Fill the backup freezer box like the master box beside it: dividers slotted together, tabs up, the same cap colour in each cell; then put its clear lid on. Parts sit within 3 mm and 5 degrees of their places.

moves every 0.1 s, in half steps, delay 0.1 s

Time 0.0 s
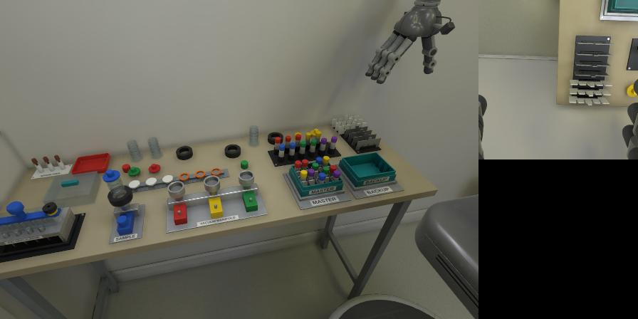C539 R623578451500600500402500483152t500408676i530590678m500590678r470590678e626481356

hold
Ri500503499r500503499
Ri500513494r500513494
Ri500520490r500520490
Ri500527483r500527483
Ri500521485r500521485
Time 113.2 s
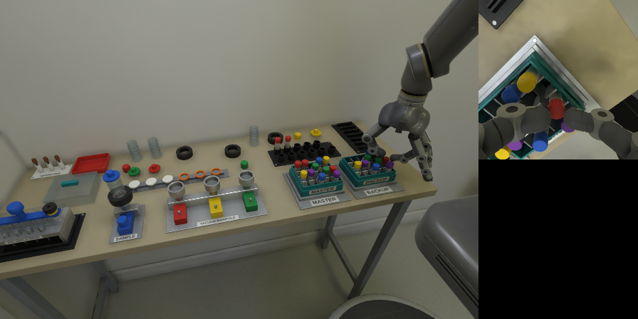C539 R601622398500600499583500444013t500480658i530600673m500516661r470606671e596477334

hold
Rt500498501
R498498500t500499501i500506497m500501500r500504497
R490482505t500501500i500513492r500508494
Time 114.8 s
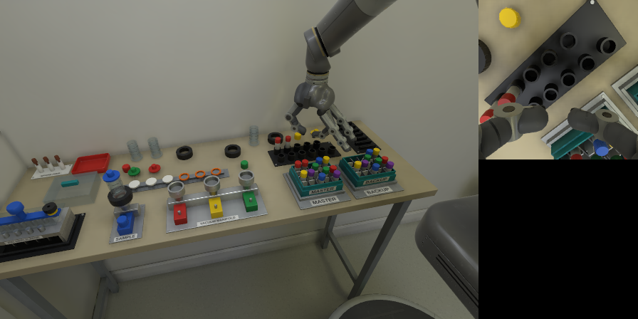C539 R546617425501600499583499444019t500478658i530624657m500520660r470625657e566496342

R438524532
R467526520
R492526508
R502514500
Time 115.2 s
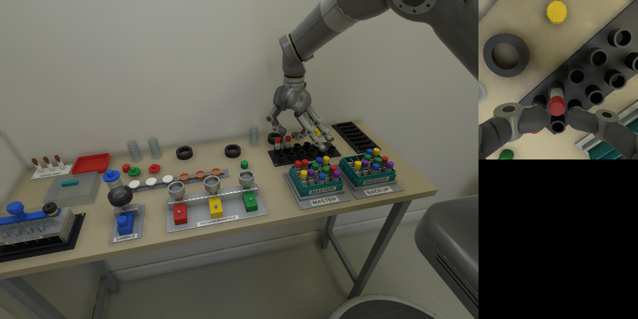C539 R534622431500600499583499444019t500478658i530625657m500520660r470625657e559505348

hold
hold
hold
R502500500t500504500m500496500
R502502500t500505500m500495500
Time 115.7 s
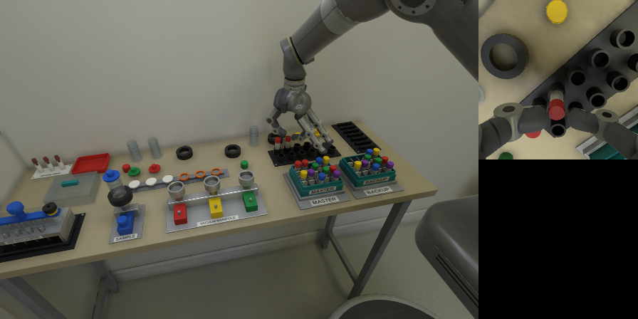C539 R535623431500600500583500444019t500478658i530625657m500520660r470625657e558506348

Rm500495500
Rt500504500m500495500
Rt500499499m500499499
Rt500501498i500497502m500496497r500497502
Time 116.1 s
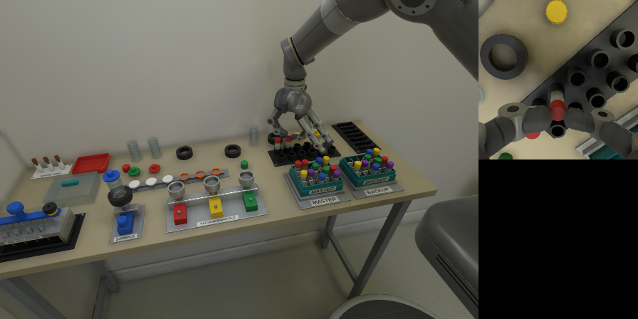C539 R535623431500600500583500444011t500482658i530625657m500516660r470625657e558506348

Ri500493506r500493506
R500498500t500503499i500493506m500496499r500493506
R500482500i500492506m500496499r500492506
R500462500i500492506r500492506
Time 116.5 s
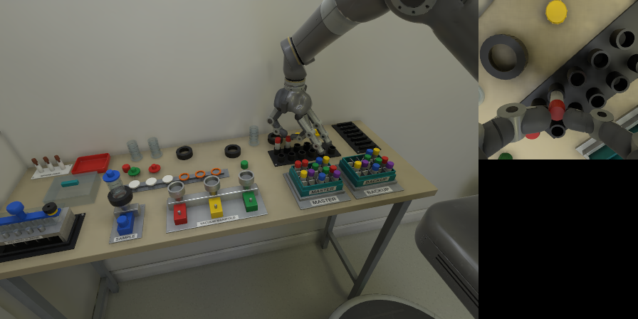C539 R535623431500600500583500444011t500481657i530619662m500515659r470619662e558506348

R504444498500496500500i500492506m500495498r500492506
R514434493500488500500i500492505r500492505
R543434477500470500500
R572442462500452500500
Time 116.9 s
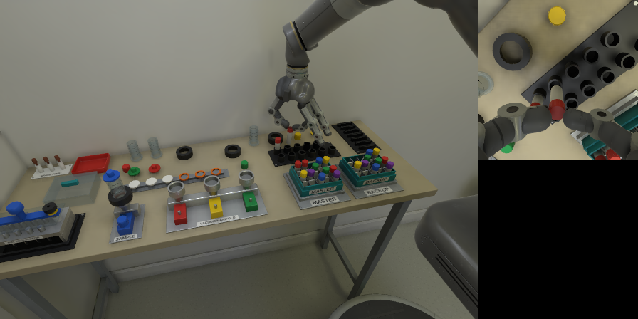C539 R536612430500600500585500448010t500481658i530609669m500515660r470609669e563500345

R589464453500440500500t500504498i500496502r500496502
R595486450498432498500i500495503r500495503
R597496450498430498500
R597498450500432498500
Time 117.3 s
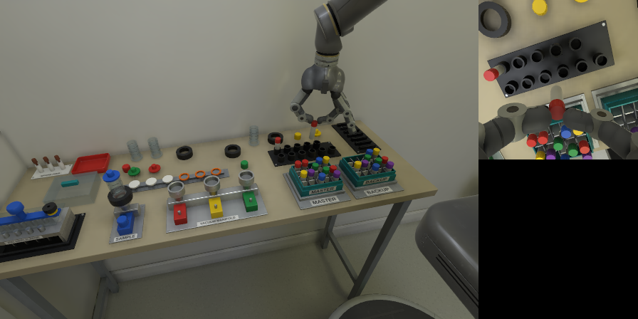C539 R554604421499600500599501489010t500481658i530603672m500515660r470603672e580485339

R597502448500434498500
R593504451498436498500
R572508462498448498500
R550512473498464498500
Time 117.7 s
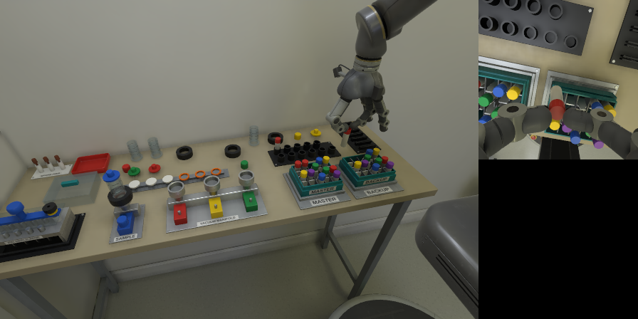C539 R576604410499600501592500540010t500481658i530601674m500515660r470601674e599476333

R525508485498482498500
hold
hold
hold
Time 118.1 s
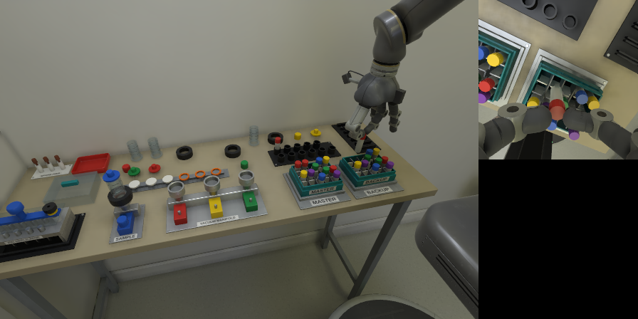C539 R583605406500600500583500556010t500481658i530601674m500515660r470601674e604475332

R498512500502500496500
R496524500504500494500
R496526500
R500524500500500498500
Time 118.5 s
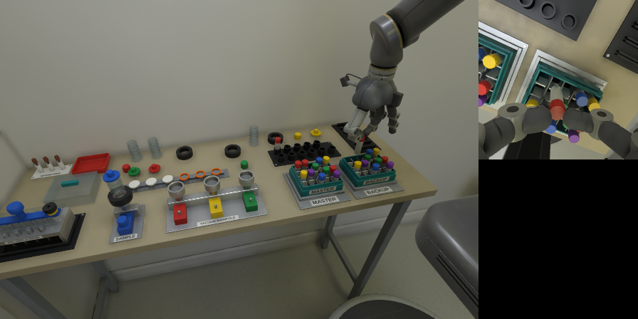C539 R582608406502600501583497555010t500481658i530601674m500515660r470601674e602475332

R502524500
R500524500
R500528500e477510509
R500534500
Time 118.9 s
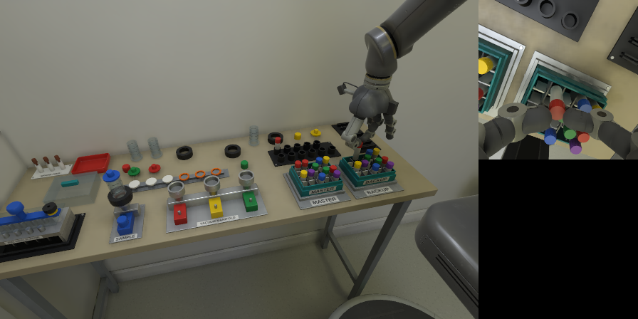C539 R582614406503600501583496556010t500481658i530601674m500515660r470601674e598477335

R498534500
R500530500
R502518498
R502506500
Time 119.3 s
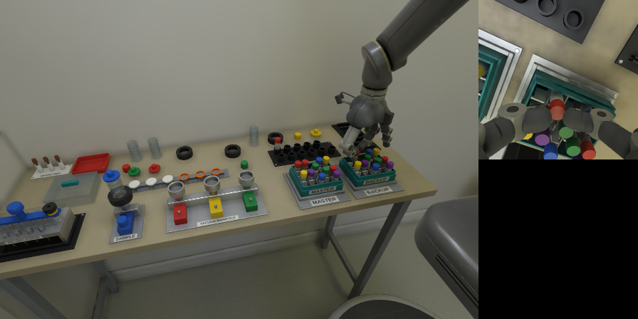C539 R582621406503600501583496555010t500481658i530601674m500515660r470601674e592480338

hold
hold
Rt500502499i500499500m500496498
Rt500501499i500499500m500499499
Rt500499500i500501500m500501500
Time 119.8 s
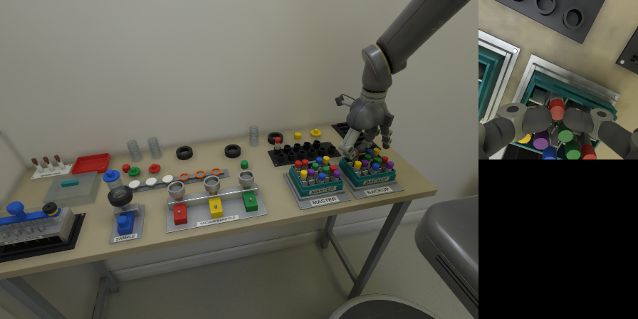C539 R582622406503600502583496555010t500481658i530600674m500515660r470601674e592480339

Rt500498500i500501500m500502500
Rt500496500m500504500
Rt500497500i500510494m500504500r500511494
Ri500515491r500516490
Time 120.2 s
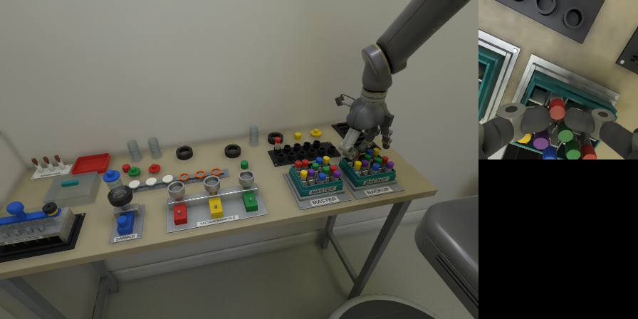C539 R582622406503600502583496555014t500479658i530601674m500517660r470601674e592480339

Ri500518488r500517488
R498496500r500510491
R490484503i500507494r500508493
R473472510i500505496
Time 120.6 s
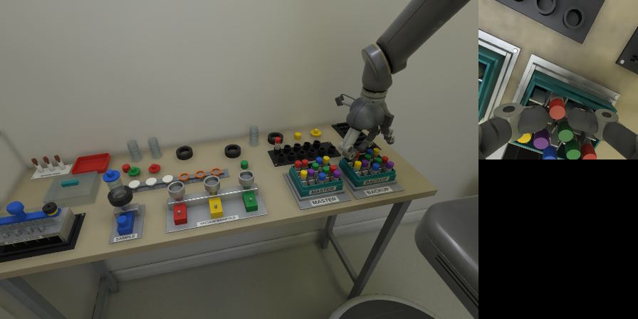C539 R582622406503600502583496555018t500478658i530619662m500519660r470618663e592480339

R442476527500500502500r500506494
R412488539i500504496r500503497
R397496544r500503497
R393500544500500502500r500503497
